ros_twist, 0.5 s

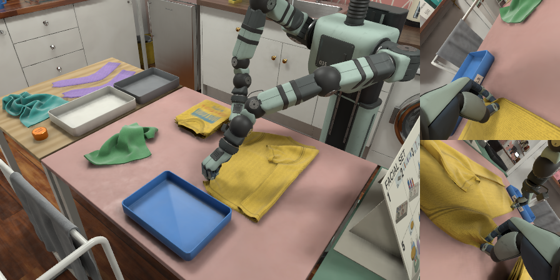R 473 -108 812, -1 0 -100, 76 65 -1, 0, tips 13 33 103, 14 45 103, 5 38 53, -8 36 47. L 706 37 811, 0 -1 -100, -100 6 0, 0, tips 13 -33 102, 14 -46 103, 6 -37 56, -8 -34 50. Base. Camera 1157 668 1534, -46 -66 -59, -82 57 0

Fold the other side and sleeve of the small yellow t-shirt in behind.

right_twist: {linear: {x: 0.000, y: 0.000, z: 0.000}, angular: {x: 0.00, y: 0.00, z: 0.00}}
right_gripper: {position: 0.000}
right_thumb: {thumb_x: 0.000, thumb_y: 0.000, thumb_z: 0.000}
right_index: {index_x: 0.000, index_y: 0.000, index_z: 0.000}
right_middle: {middle_x: 0.000, middle_y: 0.000, middle_z: 0.000}
right_ring: {ring_x: 0.000, ring_y: 0.000, ring_z: 0.000}
left_twist: {linear: {x: -0.005, y: 0.001, z: -0.001}, angular: {x: 0.00, y: 0.00, z: 0.00}}
left_gripper: {position: 0.000}
left_thumb: {thumb_x: -0.003, thumb_y: 0.011, thumb_z: 0.012}
left_index: {index_x: -0.003, index_y: -0.011, index_z: 0.010}
left_middle: {middle_x: 0.000, middle_y: -0.002, middle_z: -0.006}
left_ring: {ring_x: 0.000, ring_y: -0.004, ring_z: -0.006}
cmd_vel: {linear: {x: 0.000, y: 0.000}, angular: {z: 0.000}}
